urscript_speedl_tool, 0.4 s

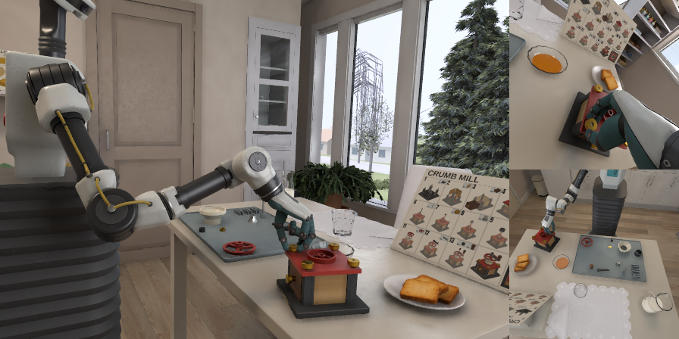R 101 281 820, 0 100 1, 100 0 4, 15, tips 14 30 124, 24 60 125, 7 60 125, -10 40 60, -21 40 54. Base. Camera 1143, 0 12 99, 100 -3 0

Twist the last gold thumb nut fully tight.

speedl(in_tool([0.001, 0.002, -0.001, 0.00, -0.01, 1.36]), a=5)
rq_move(254)
set_thumb([0.001, 0.003, -0.003])
set_index([0.000, 0.000, 0.000])
set_middle([-0.001, -0.002, -0.001])
set_ring([0.000, 0.001, -0.004])
set_little([-0.001, 0.003, -0.006])
set_base([0.000, 0.000, 0.000])
